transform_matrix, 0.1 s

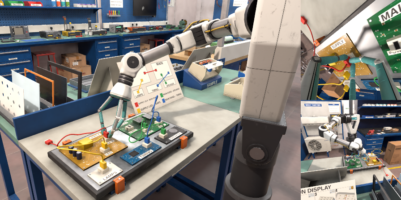R 513 -68 920, 9 48 -87, -97 -15 -18, 11, tips 0 -17 198, 0 1 193, -11 13 199. Base. Camera 36 580 1377, 39 -84 -37, -90 -43 2
matrix: 0.214 -0.973 0.087 0.513 -0.864 -0.147 0.481 -0.068 -0.455 -0.178 -0.872 0.920; gripper: 0.011; thumb: 0.000 -0.017 0.198; index: 0.000 0.001 0.193; middle: -0.011 0.013 0.199
base: 0.000 0.000 0.000

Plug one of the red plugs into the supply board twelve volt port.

matrix: 0.204 -0.978 0.041 0.512 -0.921 -0.177 0.347 -0.066 -0.333 -0.108 -0.937 0.924; gripper: 0.013; thumb: 0.000 -0.018 0.198; index: 0.002 0.002 0.194; middle: -0.012 0.014 0.199
